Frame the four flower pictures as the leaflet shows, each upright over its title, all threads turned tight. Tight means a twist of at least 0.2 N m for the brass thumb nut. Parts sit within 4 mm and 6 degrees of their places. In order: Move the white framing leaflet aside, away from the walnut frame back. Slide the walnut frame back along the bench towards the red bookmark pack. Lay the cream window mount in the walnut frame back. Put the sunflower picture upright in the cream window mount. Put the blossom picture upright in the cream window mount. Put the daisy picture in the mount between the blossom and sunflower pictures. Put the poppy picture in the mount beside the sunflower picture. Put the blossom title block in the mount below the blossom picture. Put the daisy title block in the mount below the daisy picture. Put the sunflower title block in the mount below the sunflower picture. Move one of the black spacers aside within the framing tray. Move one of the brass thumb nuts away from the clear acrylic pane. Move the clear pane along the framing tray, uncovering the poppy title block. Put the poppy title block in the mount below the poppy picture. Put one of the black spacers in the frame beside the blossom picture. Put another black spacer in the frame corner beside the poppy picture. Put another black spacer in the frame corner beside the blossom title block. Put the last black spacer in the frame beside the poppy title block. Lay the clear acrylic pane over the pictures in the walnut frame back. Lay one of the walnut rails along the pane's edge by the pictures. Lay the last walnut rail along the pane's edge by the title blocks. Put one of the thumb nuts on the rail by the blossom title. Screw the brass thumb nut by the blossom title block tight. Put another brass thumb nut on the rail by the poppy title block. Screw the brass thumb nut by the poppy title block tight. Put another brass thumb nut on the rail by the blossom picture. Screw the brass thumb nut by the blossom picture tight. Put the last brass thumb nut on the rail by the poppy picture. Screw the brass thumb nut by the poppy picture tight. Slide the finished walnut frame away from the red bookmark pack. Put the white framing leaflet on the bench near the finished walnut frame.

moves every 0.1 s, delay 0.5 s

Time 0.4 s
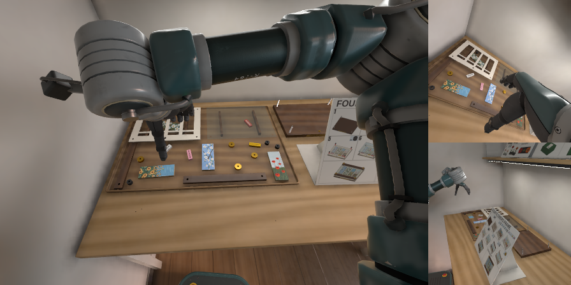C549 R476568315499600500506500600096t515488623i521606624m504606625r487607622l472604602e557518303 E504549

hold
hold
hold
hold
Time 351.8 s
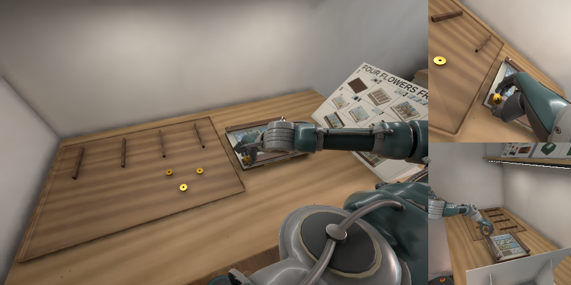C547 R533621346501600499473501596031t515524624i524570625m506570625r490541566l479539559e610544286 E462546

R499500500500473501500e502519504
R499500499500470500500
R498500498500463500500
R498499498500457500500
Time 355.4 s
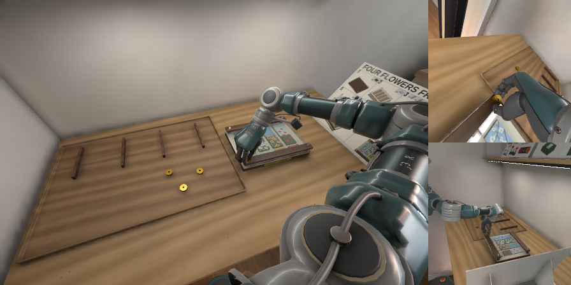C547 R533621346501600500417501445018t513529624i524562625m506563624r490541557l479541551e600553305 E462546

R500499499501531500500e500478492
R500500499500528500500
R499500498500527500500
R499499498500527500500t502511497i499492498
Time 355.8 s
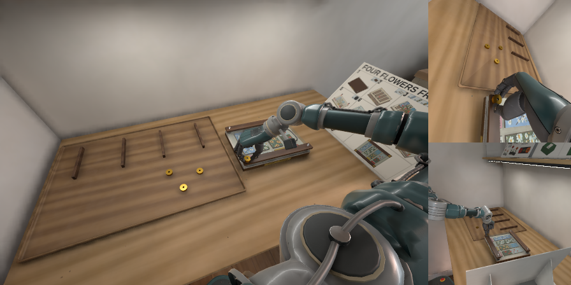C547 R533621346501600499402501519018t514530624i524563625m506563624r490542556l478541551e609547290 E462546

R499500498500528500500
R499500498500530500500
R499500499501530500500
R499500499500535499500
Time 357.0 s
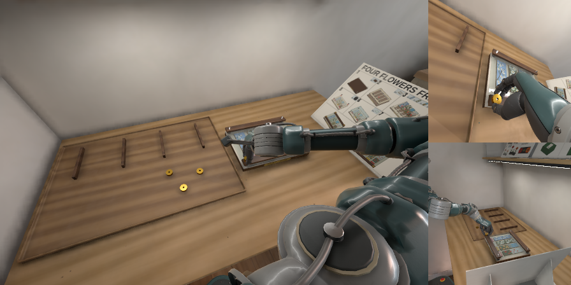C547 R533621346499600500518500598017t515530624i524563625m506562624r490543556l478541551e607548295 E462546

Rt501499500i500503500m500502499
Rt501499499i500503500m500503499
Rt501499499i500503500m500503500
Rt501497499i500504500m500503500
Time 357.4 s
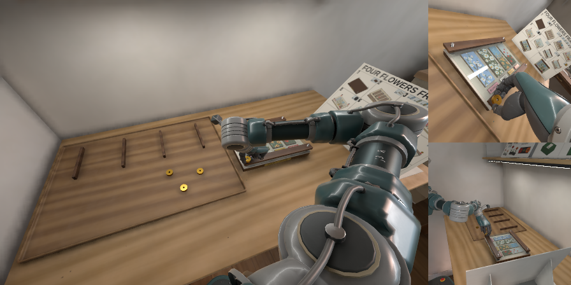C547 R533621346500600501583500556018t514529624i524562625m506562625r490543556l478541551e593558314 E462546

Rt501497500
Rt500498500i500503500m500502500r500499502l500499501
Rt500500501m500502501r500499504l500499503
Rm500502501r500499503l501498506
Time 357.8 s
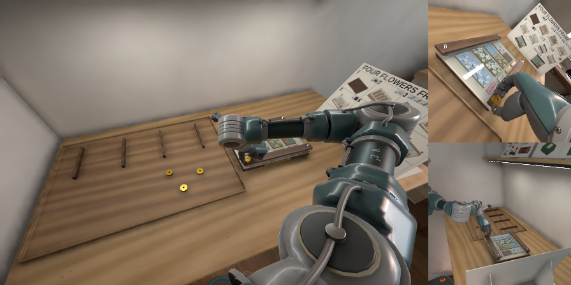C547 R533621346500600500585500553024t515526624i524565625m506565624r490543556l478541551e590559316 E462546

Rr500499506
Ri499500500l500500503
Rr500499505l500500503
Rr500500502l500500502
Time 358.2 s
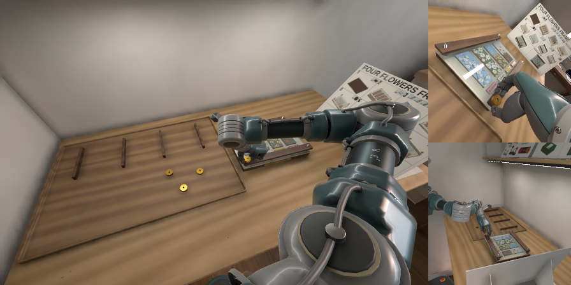C547 R533621346500600500585500553030t515524624i524569625m506568624r490542557l478541551e590559316 E462546

R500500499500493500500r500500502
R500499499500471501500l500500501
R500498499500451501500
R500497498500441501500e540479451
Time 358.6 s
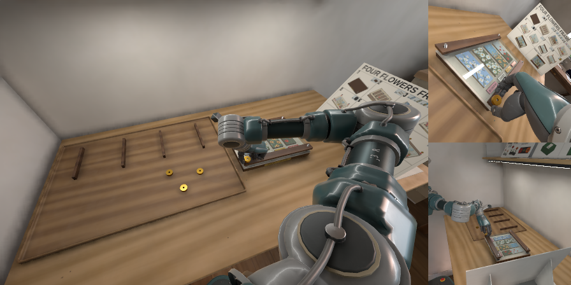C547 R533621346500600500585500553030t515524625i524570625m506569625r490541564l478539557e590559316 E462546

R499498498501440501500
R499498499501442501500
R499498499501445501500
R499498499501455501500e512482469
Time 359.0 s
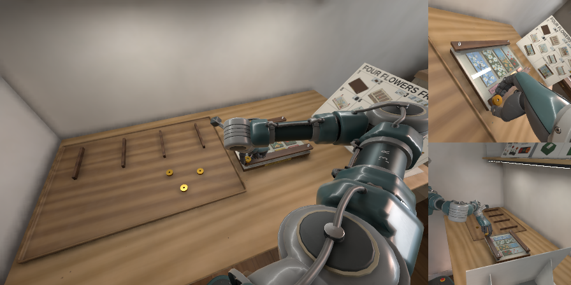C547 R534621346500600499567501574030t515524625i523570625m506569625r490540566l478539559e594557312 E462546

R500498499501464502500
R500499500500468502500
R500499500500470501500
R500499501501472501500
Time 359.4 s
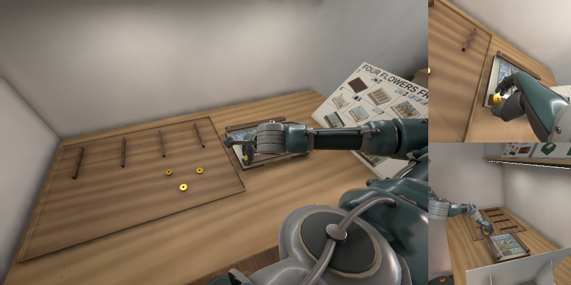C547 R533621346501600499487501599030t515524625i523570625m506569625r490540566l478539559e607547293 E462546

R500499501501473501500
R499500500501473500500e500508504
R498500499500473500500e503520503
R498500498500469500500
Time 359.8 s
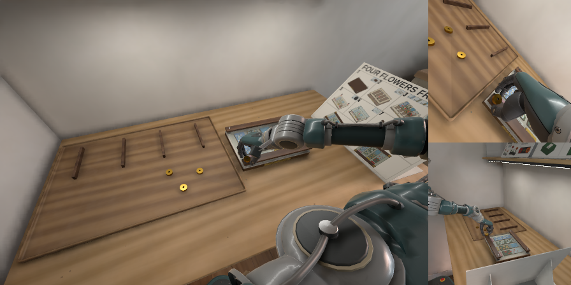C547 R533621346501600499438501578030t515524625i523570625m506569625r490540566l478539559e610540284 E462546

R498499498500461500500
R498499499500456500500
R498500499500449501500
R499500498500443500500
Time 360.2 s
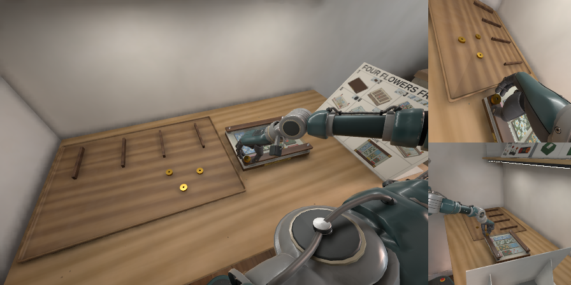C547 R534620346501600500415500552030t515524625i523570625m506569625r490540566l478539559e610538285 E462546

R499500498500440500500
R499500498499440499500
R499500498500440499500
R500500498500439499500e469513534
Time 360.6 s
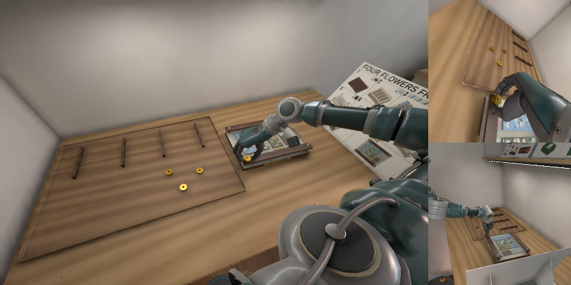C547 R533620346501600500400501501030t515524625i523570625m506569625r490540566l478539559e608546291 E462546

R500500498500439499500
R500500499500440499500
R501501499501440499500e478504518
R501501499501442499500t500503499i500498500m500499500
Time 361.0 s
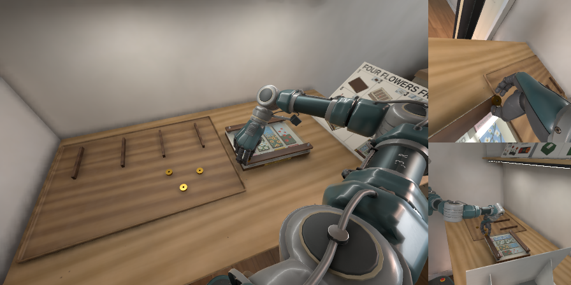C547 R533620345499600500442500418030t515524625i523570625m506569625r490540566l478539559e598554307 E462546

R500500499501462498500t500506499i500495500m500496500
R500500499501485498500t500505500
Rt499499500i500495500m500496500
Ri500495500m500496500
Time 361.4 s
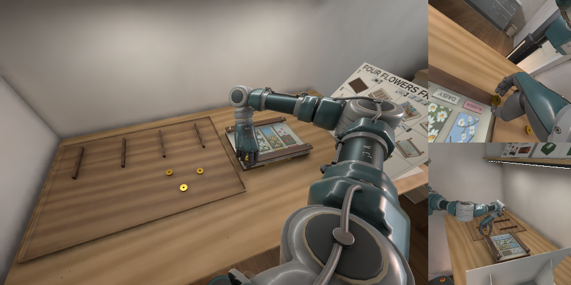C547 R533621345499600499527500404030t515524625i523570625m506569625r490540566l478539559e586559319 E462546

R500500498500500500500m500496500
Rt500504500i500500499m500501500
Rt501509499i500498499m500500499r500500498l501500498
R499500499500503500500t501508498i500499499r500500497
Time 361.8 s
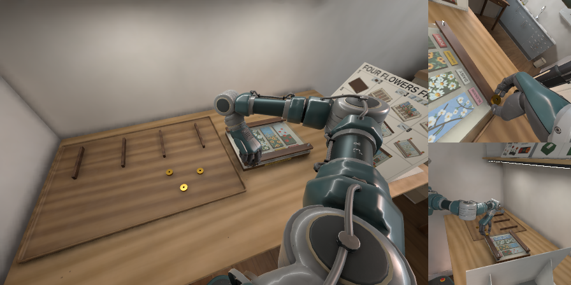C547 R533621345500600500567500425023t515527625i523565625m506566625r490540566l478539559e581560323 E462546

R500500499500522500500t500507499i500497500m500498500r500500497l501500497
R500500498501545500500t500507499i499495499m500498500r500500497
R501499498501557500500t501507499r500500497l500500498
R500499498500560500500t502509498i499495498m500498499r500500497l500500498
R500500498500561500500t503511497i499495498m500497499r500500497l501501498
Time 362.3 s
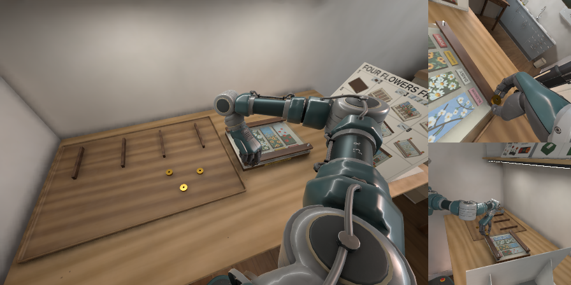C547 R533621345500600500566500425020t515528624i524563625m506563624r490540565l479539558e581560323 E462546

R500499499500561500500t504513497i499495499l501501498
R500499499500561500500t505514496i499494498m500496498r500501497l500501498
R501499499500561501500l500500498
R501499498501560501500t505515496i498492498m500495498l500501498e531485458
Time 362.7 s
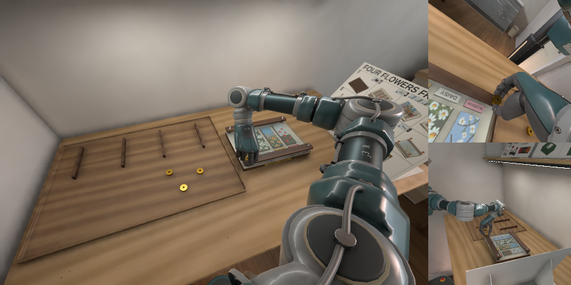C547 R533621345500600501519501402019t513528624i524562625m506562625r490540562l479539556e586559320 E462546

R501499498501559500500r499501499l500501499
R500499498500554501500
R500499498500547501500
R500500498500542500500t505513497i499490497m499494498r500501499
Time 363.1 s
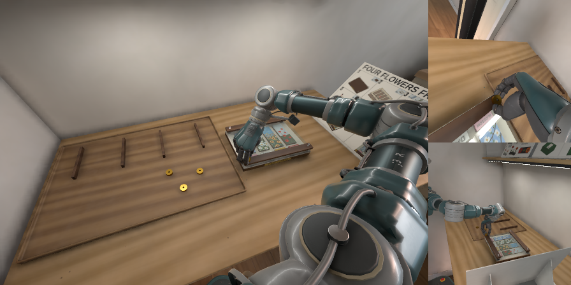C547 R533621345501600500435501424018t513529624i524562625m506561624r490541559l479540553e597555308 E462546

R500500498501535500500
R500499498501529500500
R500499498500527500500
R499500498500526500500
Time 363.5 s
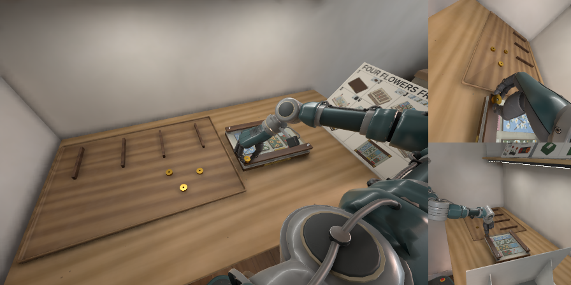C547 R533621346500600499400500507017t514530624i524563626m507562624r490542557l478541551e608548292 E462546

R499500497500526499500
R499500497500528499500
R499500498500530499500
R499500498501530499500
